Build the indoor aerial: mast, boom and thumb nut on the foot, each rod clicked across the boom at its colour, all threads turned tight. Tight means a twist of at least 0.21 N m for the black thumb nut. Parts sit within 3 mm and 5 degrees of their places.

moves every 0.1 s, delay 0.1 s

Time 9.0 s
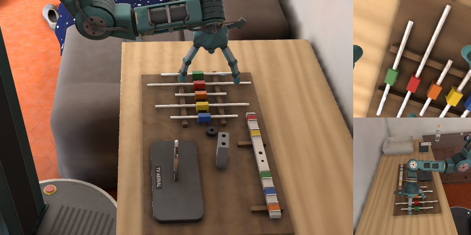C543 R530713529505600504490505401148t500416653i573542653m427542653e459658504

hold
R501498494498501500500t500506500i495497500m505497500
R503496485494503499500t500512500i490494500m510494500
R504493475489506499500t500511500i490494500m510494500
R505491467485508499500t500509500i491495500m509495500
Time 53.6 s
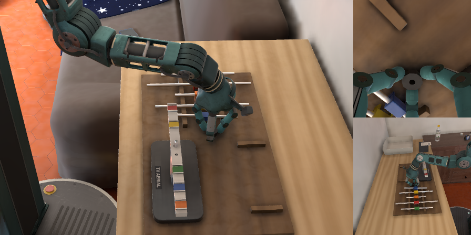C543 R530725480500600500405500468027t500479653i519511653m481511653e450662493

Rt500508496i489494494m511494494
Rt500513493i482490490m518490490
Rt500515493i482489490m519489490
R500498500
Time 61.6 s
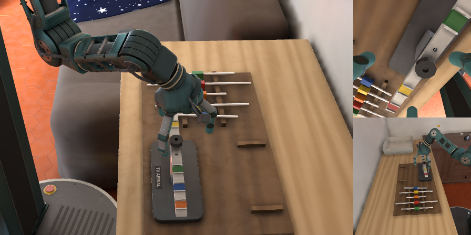C543 R508697451504599510400505492115t500434653i557533653m443533653e441663484

R502498506503487498500
R500498506502489499500
R495499510
R490500515501498500500
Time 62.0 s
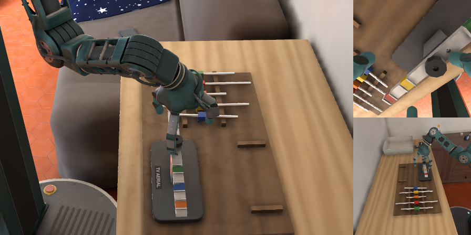C543 R509696454504599515404507473115t500434653i557533653m443533653e443662482

R490500518
R495500519
R502500518
R509500516i496498501
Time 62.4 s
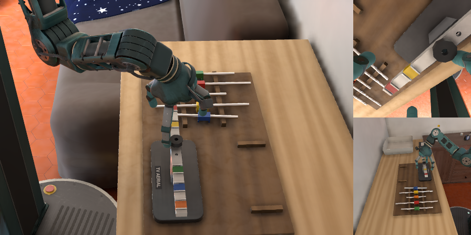C543 R506696460503599515404508472118t500434653i560535652m443533653e439664486

R516500511i494497501
R521500505i493496501
R524500497i494496501
R522501489
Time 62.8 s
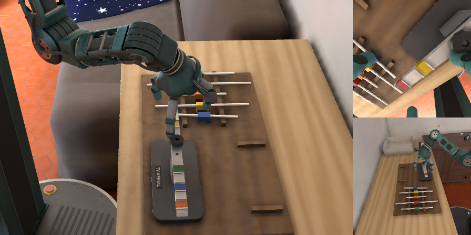C543 R509696466503599515404507473114t500434653i555532653m443533653e441664487

R515502483
R506501480i504503500
R496499481i505503500
R489499484i505503499
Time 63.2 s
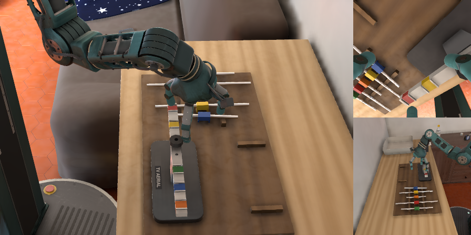C543 R516696460503599515404507472112t500434653i553530653m443533653e446662483

R484500490
R481500496i504502499
R481500503i502501500
R483500509
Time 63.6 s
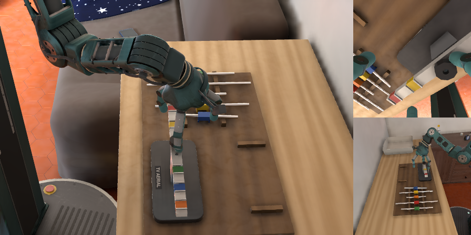C543 R511696455504599515405508471116t500434653i558534652m443533653e444662482

R488500515
R495500518
R503500518i498499500
R510501516i497498500
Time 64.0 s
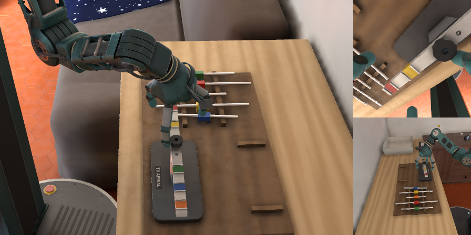C543 R505696460504599515404508472117t500434653i560535652m443533653e439664486

R516500511
R521500505i494496501
R524500497i494496501
R522501489
